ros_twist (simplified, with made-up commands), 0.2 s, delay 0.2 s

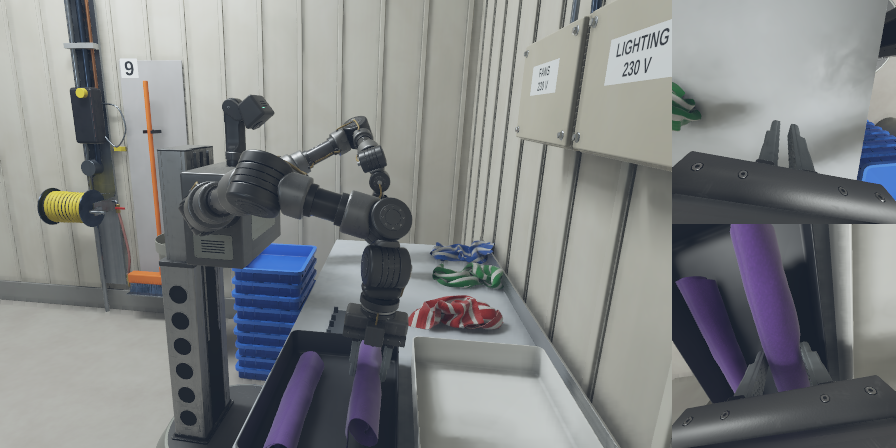R 522 -543 94, -11 0 -99, 99 3 -11, 44. L 476 204 127, 0 0 -100, -96 29 0, 13. Base. Camera 580 -1249 558, -17 95 -25, 98 17 1

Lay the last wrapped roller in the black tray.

right_twist: {linear: {x: -0.016, y: -0.010, z: -0.060}, angular: {x: -0.03, y: 0.14, z: 0.00}}
right_gripper: {position: 0.038}
left_twist: {linear: {x: 0.000, y: 0.000, z: 0.000}, angular: {x: 0.00, y: 0.00, z: 0.00}}
left_gripper: {position: 0.013}
cmd_vel: {linear: {x: 0.000, y: 0.000}, angular: {z: 0.00}}
